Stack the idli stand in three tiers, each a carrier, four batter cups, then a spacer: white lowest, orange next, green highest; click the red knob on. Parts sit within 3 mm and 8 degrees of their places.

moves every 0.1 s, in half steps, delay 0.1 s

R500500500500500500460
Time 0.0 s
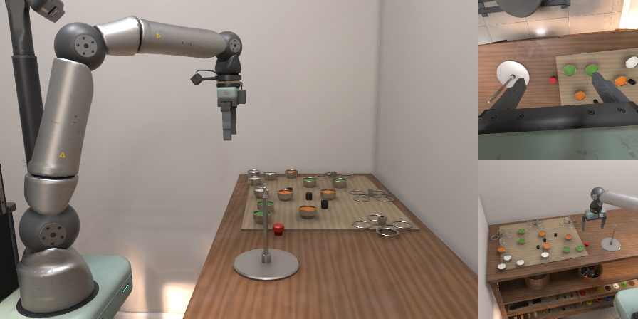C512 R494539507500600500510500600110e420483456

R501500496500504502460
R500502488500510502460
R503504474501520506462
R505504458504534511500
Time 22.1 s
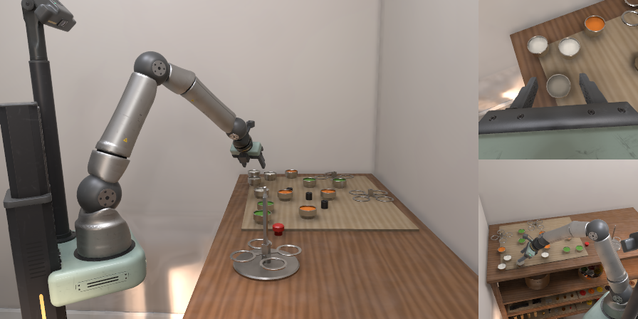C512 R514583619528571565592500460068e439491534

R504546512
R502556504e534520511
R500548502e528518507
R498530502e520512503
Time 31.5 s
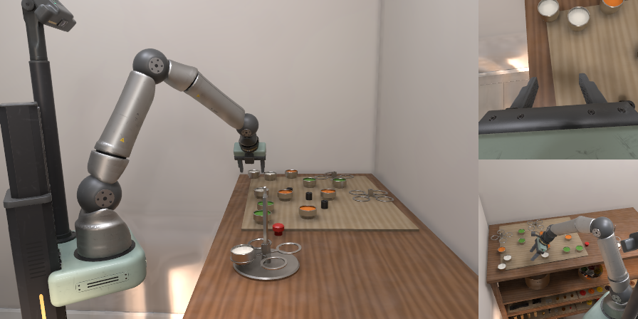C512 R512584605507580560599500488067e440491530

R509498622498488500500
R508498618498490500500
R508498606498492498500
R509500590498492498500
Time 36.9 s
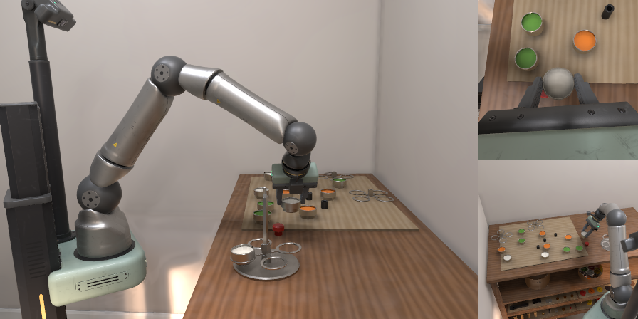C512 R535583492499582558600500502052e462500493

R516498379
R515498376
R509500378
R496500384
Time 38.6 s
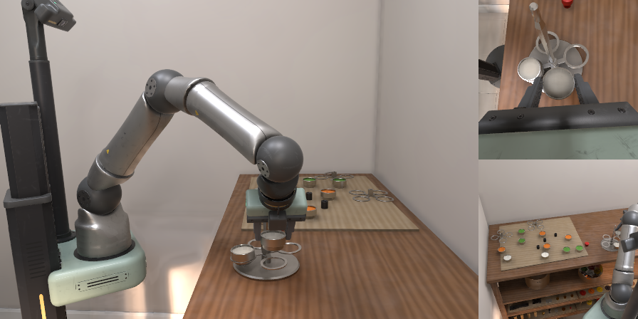C512 R517583440499582558600500502052e461507471

R500538500
R500542500
R500536500
R500524500500500500510
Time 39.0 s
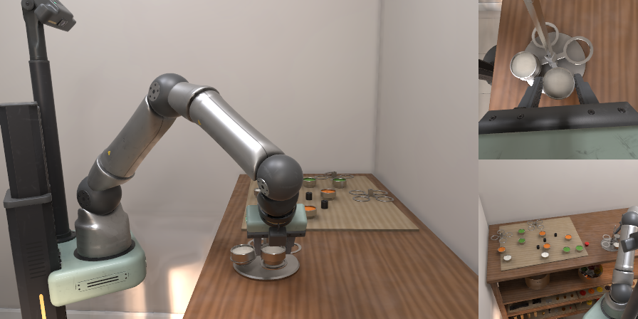C512 R517591440499582558600500502052e463509470

R500512500
hold
hold
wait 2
R500488500
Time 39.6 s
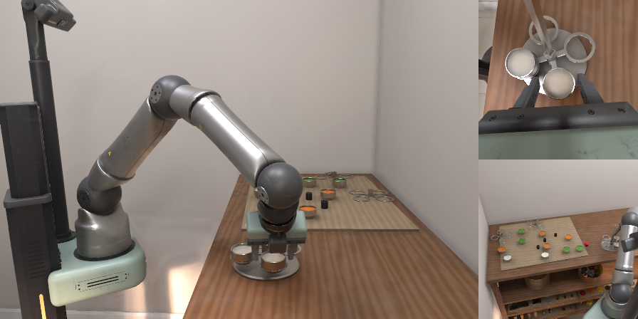C512 R517594440499582558600500502062e464510469

R502472500
R514458505
R530454511
R553468522498500500500
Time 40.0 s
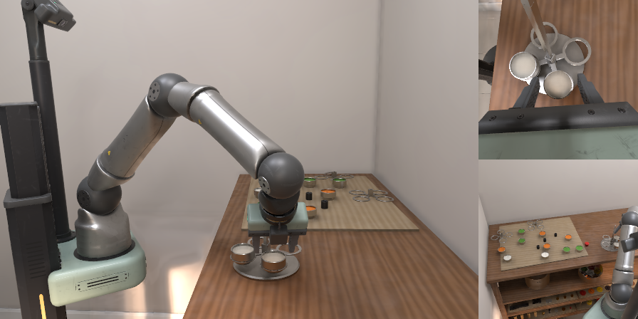C512 R518588440499582558600500501062e463509470

R573488539496500500506
R574498567
R561500594498502500500
R544500612496502500500
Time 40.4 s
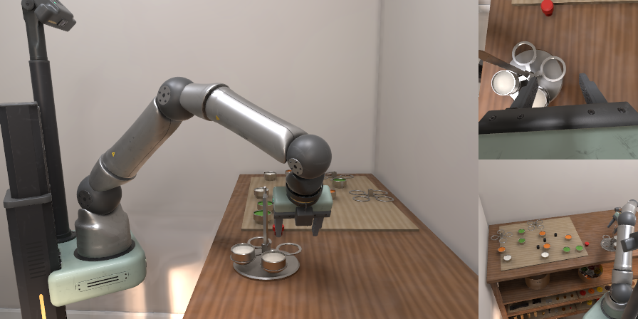C512 R532584449499583556600501502068e467511474

R528500619
R512498621496500498500
R501498622
R497498624498500500500
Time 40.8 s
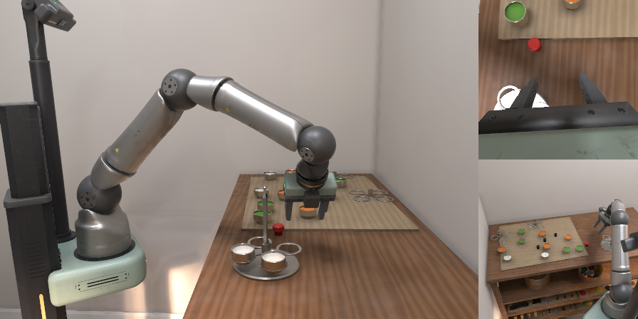C512 R539584475499584554600500501068e466505488

R495500624498500500500
R493500624496500500500
R493500622
R495500622498500500500
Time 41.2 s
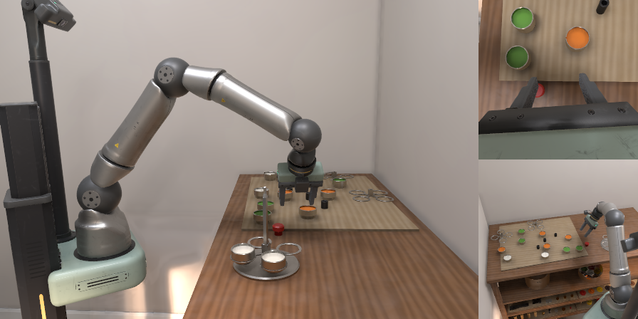C512 R538584503500586552600500501068e459498500

R493498622498500500500
R493500624498500500500
R493500624498500500500
R493500624496500500500
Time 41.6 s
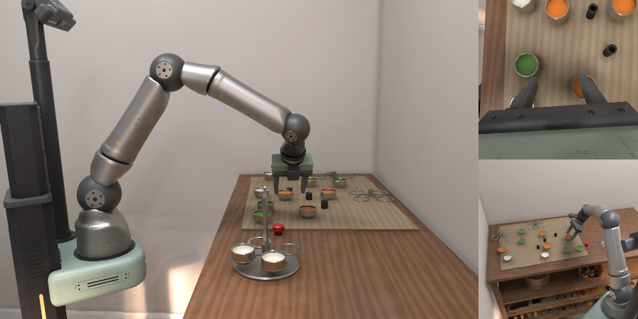C512 R536584531500587550600500501068e455495510

R493498622
R495498622498500500500
R495500622
R493500622498500500500
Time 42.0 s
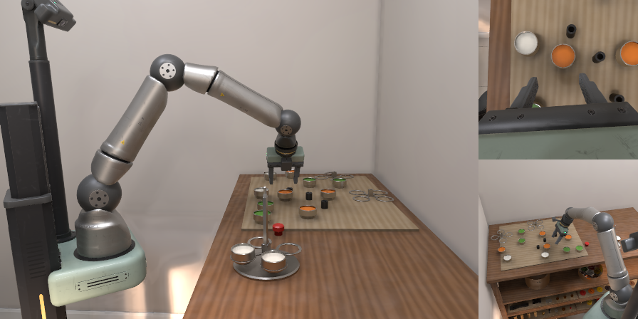C512 R535584559499588548600500501068e453495520

R493500624496500500500e500518558
R493500626
R493502624498500500500
R496500620498500500500
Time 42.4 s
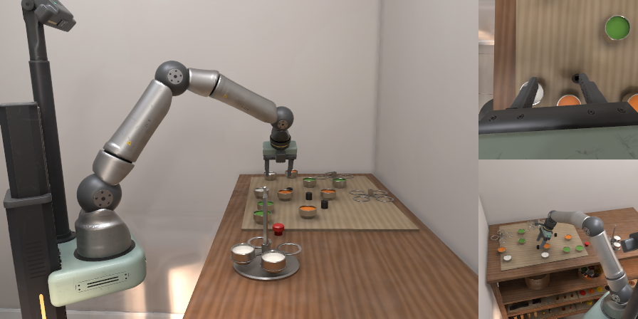C512 R534584587499589546600500501068e454499533

R494500622498500498500
R493500622498500498500
R493498622498500500500
R496500610498500500500
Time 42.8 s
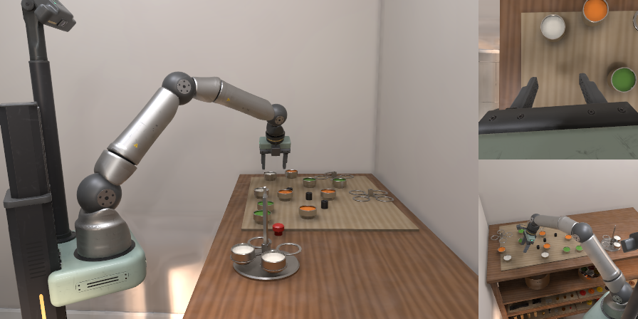C512 R532584614500590544600500501068e456507546

R497500592
R498500564500500500500
R499500540
R499500518
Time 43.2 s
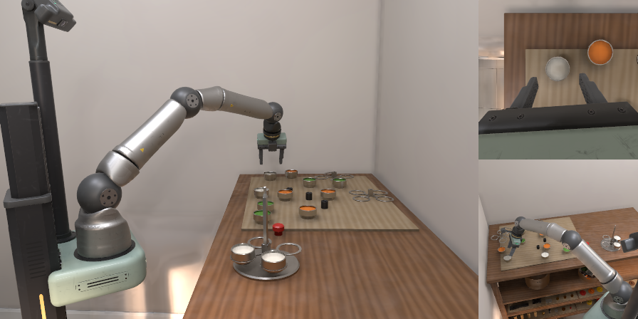C512 R531584635499591542600500501068e459518557

R500500504
R500498500500500500500
hold
hold
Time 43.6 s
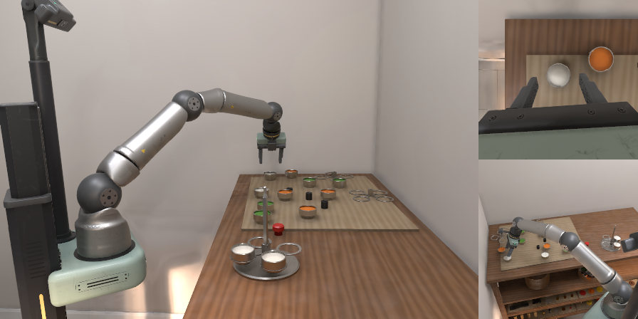C512 R531584637499591543600500501068e459520559

R500514506
R499528514
R497546516
R498556510
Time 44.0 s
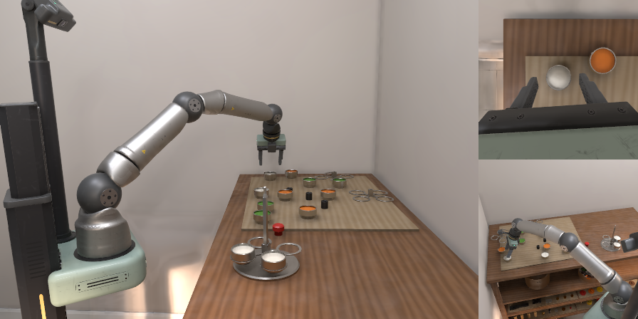C512 R531587639499591542600501501068e460521560

R500548506
R500532502
R500514498
R500504498
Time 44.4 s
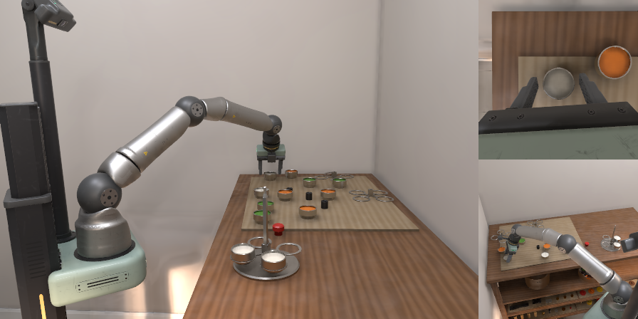C512 R531597640499591543600501501068e461524562

hold
R500500500500500500475
hold
hold
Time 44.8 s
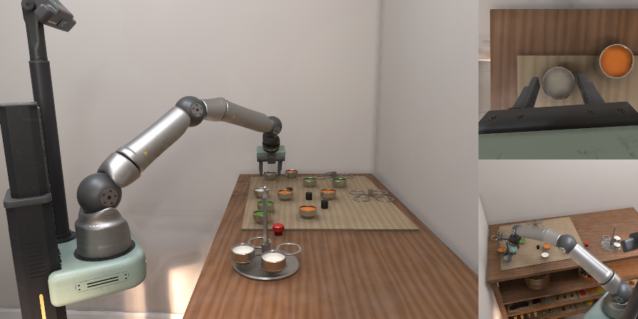C512 R531597640499590543600500501052e461524562

hold
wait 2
R500488500
R500474498
R501458486500498498500
